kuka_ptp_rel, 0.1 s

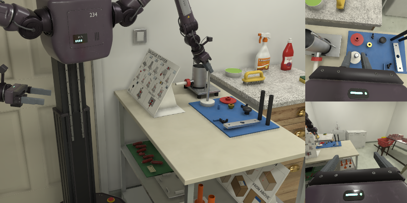R joints -14 118 -63 124 63 41 -113, 341 -281 336, 54 83 -14, 84 -53 12, 110. L joints -19 134 -68 114 2 -16 0, 192 690 217, 14 52 -84, 97 -26 0, 30. Torso joints 909. Base. Camera 1532 -673 821, -74 54 -39, 59 81 0

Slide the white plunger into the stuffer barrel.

; hold
